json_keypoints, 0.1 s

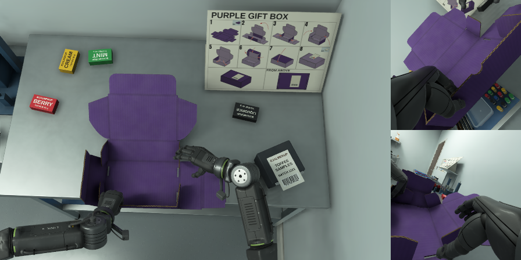R 645 -143 959, 0 57 -82, 54 69 48, 70, tips 15 -1 105, 18 82 105, 3 81 105, -11 81 102, -23 81 89. L 527 59 901, 5 -1 -100, -99 13 -6, 0, tips 13 -29 103, 18 -40 104, 4 -38 104, -11 -38 103, -23 -40 92. Base. Camera 325 -182 2160, 34 1 -94, 5 -100 1
{"right": {"points": [644.8, -211.4, 1058.2, 620.9, -174.4, 938.0, 669.8, -112.5, 980.7], "thumb": [14.5, -0.9, 104.8], "index": [17.7, 81.9, 105.1], "middle": [3.1, 80.9, 105.5], "ring": [-10.6, 80.9, 102.4], "little": [-23.5, 81.4, 89.2]}, "left": {"points": [520.2, 60.7, 1020.8, 516.8, 60.5, 900.4, 536.6, 57.9, 901.5], "thumb": [13.3, -29.4, 103.4], "index": [17.5, -39.7, 104.5], "middle": [4.0, -38.4, 103.6], "ring": [-10.9, -37.9, 102.6], "little": [-23.1, -40.3, 92.0]}, "base": [0.0, 0.0, 0.000]}

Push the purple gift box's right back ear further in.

{"right": {"points": [644.9, -211.5, 1058.2, 625.3, -169.1, 941.6, 665.7, -117.9, 977.0], "thumb": [62.6, 49.1, 87.8], "index": [20.7, 111.9, 89.1], "middle": [3.1, 112.9, 98.5], "ring": [-11.6, 97.9, 99.4], "little": [-26.5, 87.4, 86.2]}, "left": {"points": [520.4, 60.8, 1020.3, 516.9, 60.5, 900.0, 536.7, 57.9, 901.1], "thumb": [16.0, -57.3, 89.6], "index": [15.2, -20.9, 93.5], "middle": [4.2, -31.0, 99.3], "ring": [-10.8, -37.7, 102.5], "little": [-23.1, -40.2, 92.0]}}
